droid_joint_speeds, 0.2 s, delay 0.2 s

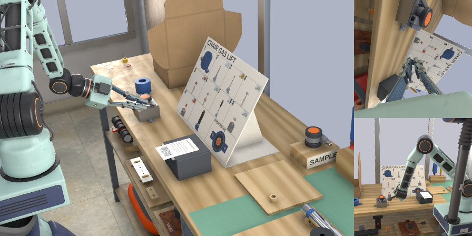R joints -74 43 -7 122 -94 54 32, 423 333 896, 87 -11 -48, 44 62 65, 9. Torso joints 345. Base. Camera 45 -1158 1668, 28 83 -48, 93 -36 -8

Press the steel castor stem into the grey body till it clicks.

[-0.31, 0.35, 0.05, -0.15, -0.19, 0.29, -0.18, 1.00, 0.000, 0.000, 0.000, 0.00]
